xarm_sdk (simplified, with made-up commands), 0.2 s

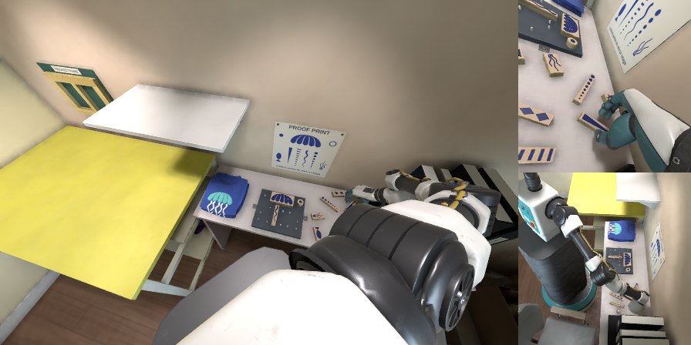R 128 -657 43, 0 0 -100, 99 11 0, 27, tips 15 26 124, 24 68 125, 7 68 125, -10 40 66, -21 39 60. Base. Head -34 52. Camera 54 -50 806, 51 -35 -79, -57 -82 0
arm.set_servo_cartesian([127.5, -657.2, 43.3, 179.7, -0.1, 96.2])
arm.set_gripper_position(240)
arm.move_thumb(14.8, 25.8, 124.4)
arm.move_index(23.9, 67.5, 125.2)
arm.move_middle(6.7, 68.2, 124.9)
arm.move_ring(-9.7, 40.5, 66.0)
arm.move_little(-21.4, 38.7, 59.7)
base.move(0.0, 0.0, 0.0)
head.move(-34.5, 51.5)

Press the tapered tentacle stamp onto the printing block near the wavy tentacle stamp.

arm.set_servo_cartesian([128.1, -657.0, 40.2, 179.9, 0.1, 96.3])
arm.set_gripper_position(238)
arm.move_thumb(14.9, 25.4, 124.4)
arm.move_middle(6.7, 68.3, 124.8)
arm.move_ring(-9.7, 40.6, 66.2)
arm.move_little(-21.2, 38.7, 59.7)
base.move(0.0, 0.1, 0.0)
head.move(-34.3, 51.5)
